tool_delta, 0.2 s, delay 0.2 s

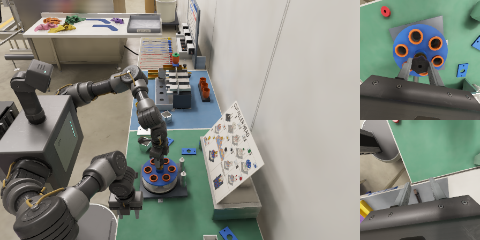R -163 851 468, 0 100 0, 100 0 3, 48. L -72 912 778, 0 100 0, 36 0 93, 40. Base. Camera 1869, 2 64 77, 100 -3 0

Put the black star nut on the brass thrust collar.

R500500500 L500500505500499529491 B500500500
